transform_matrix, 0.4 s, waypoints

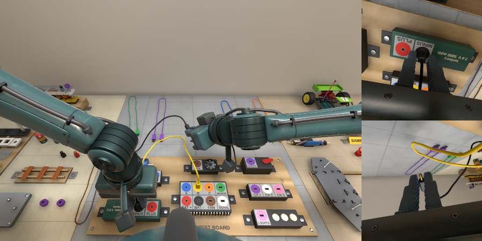R 472 -32 911, 60 47 -65, -62 79 0, 10. L 289 103 861, 0 -1 -100, 0 100 -1, 19. Base. Head 0 43. Camera 112 0 1293, 73 0 -68, 0 -100 0
right matrix: -0.509 -0.618 0.600 0.472 -0.402 0.786 0.469 -0.032 -0.761 -0.003 -0.648 0.911; gripper: 0.010
left matrix: -1.000 0.000 0.000 0.289 0.000 1.000 -0.009 0.103 0.000 -0.009 -1.000 0.861; gripper: 0.019
base: 0.000 0.000 0.000
head: 0.000 0.752

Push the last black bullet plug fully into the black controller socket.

right matrix: -0.509 -0.617 0.600 0.473 -0.402 0.787 0.469 -0.032 -0.761 -0.003 -0.648 0.911; gripper: 0.000
left matrix: -1.000 -0.002 -0.002 0.289 -0.002 1.000 -0.005 0.103 0.002 -0.005 -1.000 0.870; gripper: 0.025
